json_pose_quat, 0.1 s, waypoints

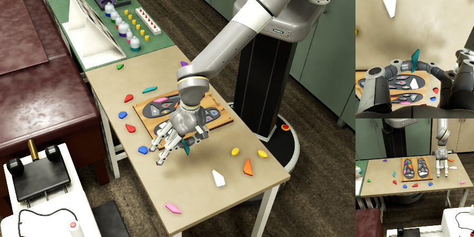R 639 -11 62, 5 -5 -100, 84 -54 7, 8, tips 0 -17 158, 30 106 170, 0 14 161, -30 106 171. Base. Camera 1302 375 986, -59 -37 -72, -52 85 -1
{"arm": {"position": [0.639, -0.011, 0.062], "rotation": [0.033, 0.877, 0.480, 0.011], "gripper": 0.008, "thumb": [0.000, -0.017, 0.158], "index": [0.030, 0.106, 0.170], "middle": [0.000, 0.014, 0.161], "ring": [-0.030, 0.106, 0.171]}, "base": [0.000, 0.000, 0.000]}

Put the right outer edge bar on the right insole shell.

{"arm": {"position": [0.591, -0.049, 0.062], "rotation": [0.032, 0.796, 0.604, 0.007], "gripper": 0.000, "thumb": [0.000, -0.015, 0.157], "middle": [0.000, 0.009, 0.158], "ring": [-0.030, 0.107, 0.170]}, "base": [0.001, 0.000, 0.000]}
